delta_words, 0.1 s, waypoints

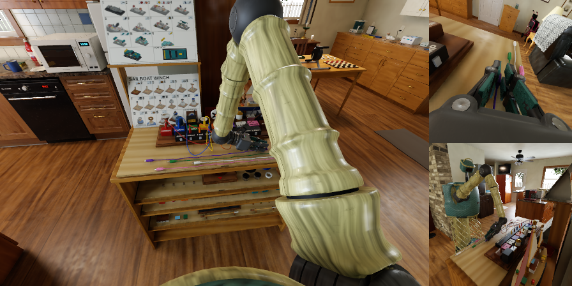R 241 572 671, 92 37 11, 12 -1 -99, 11. Base. Head -29 39. Camera 618, 0 64 77, 100 0 0

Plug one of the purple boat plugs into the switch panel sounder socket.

R left 5 up 21 away 8 tipnear 4 ccw 3 tipleft 8 close 11 B500500500 E499497
